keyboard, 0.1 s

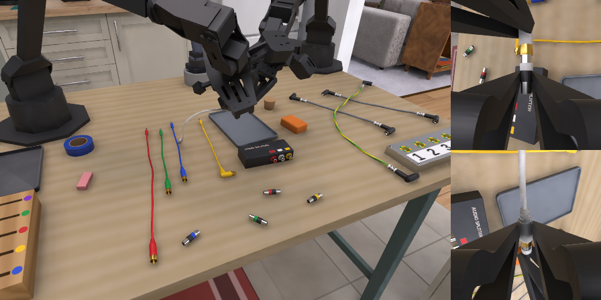R 15 261 536, 12 83 54, -37 -47 80, 10. L 54 270 561, -32 76 -56, -34 46 82, 9. Camera 385, 0 57 82, 100 -1 0

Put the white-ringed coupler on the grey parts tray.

R> a11 f1 s23 e2 j1 x10 L> d31 f3 s12 q3 l1 x9
